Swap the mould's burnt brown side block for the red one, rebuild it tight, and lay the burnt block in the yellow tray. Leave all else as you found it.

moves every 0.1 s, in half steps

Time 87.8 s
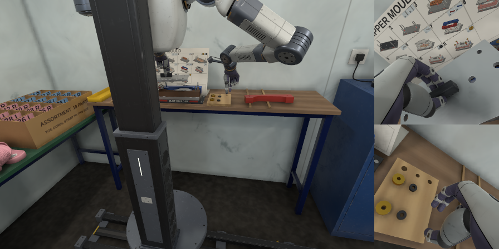C527 R557589518496600492539509591040t515519624i524574625m506574625r490540566l478539560e592525429 L464568542500600507491507401010t516466624i525442626m507441625r490457556l478458551e395482545

R558496491507540498500 L385492511500510500500t504469486m498514493e333516444
R556496493507540498500 L383494511e338524424
R558498493507540498500 L383494513e345522405
R560498494507540498500 L384492513e359504396
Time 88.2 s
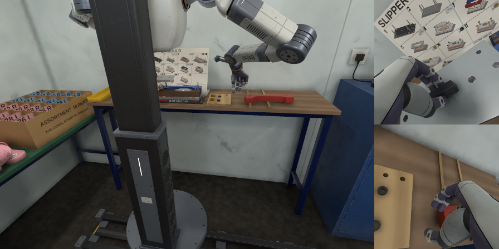C527 R568589517495600498563504578040t515519624i524574625m506574625r490540566l478539560e592524425 L441567545500600507487506401010t516467624i525442626m505441625r490457556l478458551e363486531

R560500494508540496500 L384492513e374498384
R557500495506540496500 L387494512
R559500496506542496500 L385496511
R560500498504542495500 L386502514
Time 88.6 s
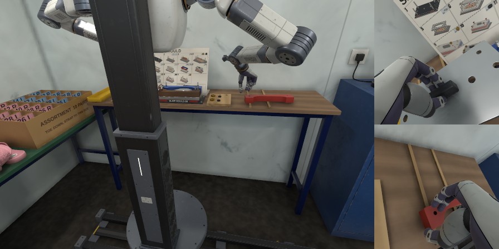C527 R580589517498600504582500557040t515519624i524574625m506574625r490540566l478539560e591526424 L418567548500600507487507401010t516467624i525442626m505441625r490457556l478458551e340485508

R560502498505540493500 L391518514502498501500
R561502501505540493500 L411548510
R561504501505540493500 L434574506
R561504503503540492500e486520521 L465584502
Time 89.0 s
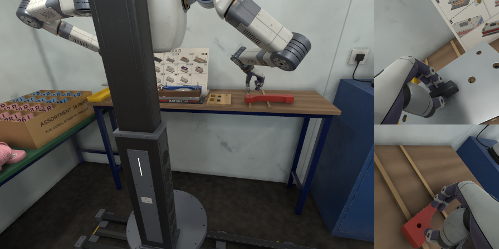C527 R592589517503600507595495532040t515519624i524574625m506574625r490540566l478539560e588530425 L399577550500600507488507401010t516466624i525442626m505441625r490457556l478458551e332485494

R561504503503540492500 L487580502t505469486i495517493e515532524
R561504503505540493500 L500564500e515532524
R561506503505540493500 L501544496
R558504504504540495500 L503516499
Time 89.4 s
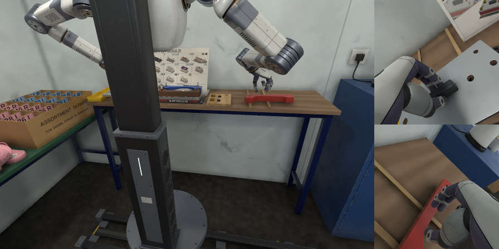C527 R604590518510599508599490505040t515519624i524574625m506574625r490540566l478539560e585534430 L397592551500600507487507401010t516466624i523441626m505442625r490457556l478458551e336491499

R556504505502536494500
R544504503502530494500
R531504503502522494500
R516502502
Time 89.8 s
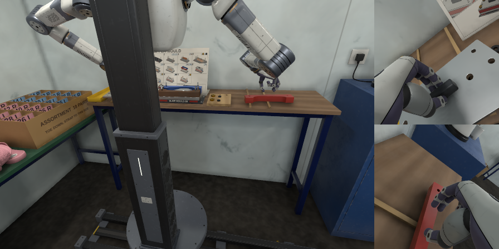C527 R614591519515599507598487483040t515519624i524574625m506574625r490540566l478539560e583538436 L398593551500600507488507401010t517467624i523441626m505442625r490457556l478458551e336492500

Lt502469486m501512494
hold
hold
hold
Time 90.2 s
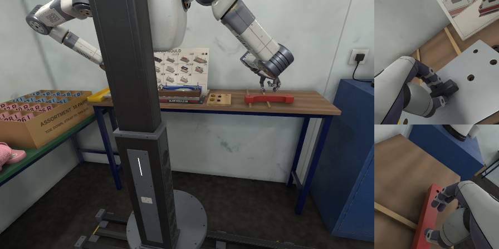C527 R614591519515599507597486482040t515519624i524574625m506574625r490540566l478539560e582538437 L397592551500600507488507401010t517467624i523441626m508442625r490457556l478458551e336492499

hold
L503492497
hold
hold
